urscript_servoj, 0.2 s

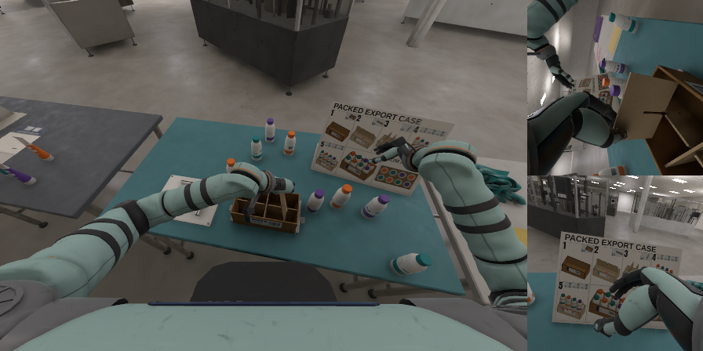R joints 4 50 4 125 60 -89 106, 449 -352 242, 38 43 -82, 75 -66 0, 45, tips 13 11 105, 20 68 105, 6 68 105. L joints 41 25 -58 114 52 -71 3, 380 -64 155, 48 -6 -88, 0 100 -7, 0, tips 13 -34 104, 19 -45 106, 5 -44 105. Torso joints 407. Base. Head 0 53. Camera 70 -2 650, 59 0 -80, 0 -100 0
servoj([0.0768, 0.8793, 0.0692, 2.1846, 1.0514, -1.5544, 1.8439]) # right
rq_move(114) # right
set_thumb([0.013, 0.011, 0.105]) # right
set_index([0.020, 0.068, 0.105]) # right
set_middle([0.006, 0.068, 0.105]) # right
servoj([0.7214, 0.4309, -1.0142, 1.9854, 0.9005, -1.2320, 0.0549]) # left
rq_move(255) # left
set_thumb([0.013, -0.034, 0.104]) # left
set_index([0.019, -0.045, 0.106]) # left
set_middle([0.005, -0.044, 0.105]) # left
set_torso([0.407])
set_base([0.000, 0.000, 0.0000])
set_head([0.0010, 0.9258])

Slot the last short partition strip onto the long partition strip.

servoj([0.0757, 0.8795, 0.0702, 2.1853, 1.0519, -1.5539, 1.8436]) # right
rq_move(115) # right
set_index([0.020, 0.067, 0.105]) # right
set_middle([0.005, 0.067, 0.105]) # right
servoj([0.7747, 0.4727, -1.0437, 1.9347, 1.0355, -1.0890, -0.1561]) # left
rq_move(254) # left
set_thumb([0.014, -0.045, 0.100]) # left
set_index([0.018, -0.039, 0.103]) # left
set_middle([0.005, -0.039, 0.102]) # left
